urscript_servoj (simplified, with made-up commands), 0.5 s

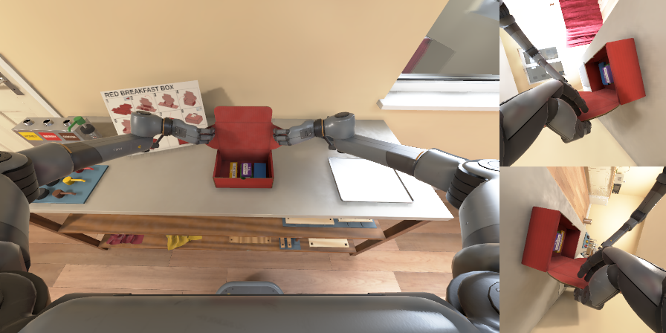R joints 56 60 -79 72 -11 45 3, 666 -133 183, 72 48 -50, -56 83 0, 22, tips 17 30 122, 25 66 123, 6 70 124, -15 70 121. L joints 61 62 -89 68 -1 52 -4, 671 176 185, 71 -50 -49, 58 82 1, 17, tips 17 -32 121, 25 -63 123, 6 -68 123, -15 -71 121. Torso joints 720. Base. Head 0 52. Camera 126 0 668, 62 0 -79, 0 -100 0
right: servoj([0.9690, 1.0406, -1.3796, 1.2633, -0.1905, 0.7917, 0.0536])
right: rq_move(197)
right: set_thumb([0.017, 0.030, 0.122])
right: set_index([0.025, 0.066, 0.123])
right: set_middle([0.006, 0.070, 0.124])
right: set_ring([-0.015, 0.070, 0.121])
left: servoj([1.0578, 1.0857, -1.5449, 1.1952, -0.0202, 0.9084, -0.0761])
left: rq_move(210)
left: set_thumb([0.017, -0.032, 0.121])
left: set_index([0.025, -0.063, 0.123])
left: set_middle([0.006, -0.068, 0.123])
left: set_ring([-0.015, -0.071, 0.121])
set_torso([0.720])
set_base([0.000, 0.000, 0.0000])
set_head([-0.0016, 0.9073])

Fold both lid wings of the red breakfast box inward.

right: servoj([0.8321, 1.1281, -1.2836, 1.6254, -0.1980, 0.2615, 0.1402])
right: rq_move(254)
right: set_thumb([0.018, 0.039, 0.121])
right: set_index([0.025, 0.062, 0.123])
right: set_middle([0.006, 0.065, 0.124])
right: set_ring([-0.015, 0.067, 0.120])
left: servoj([0.8912, 1.2155, -1.3807, 1.6091, 0.0387, 0.3721, -0.0661])
left: rq_move(240)
left: set_thumb([0.018, -0.039, 0.121])
left: set_index([0.025, -0.059, 0.123])
left: set_middle([0.006, -0.063, 0.123])
left: set_ring([-0.015, -0.068, 0.121])
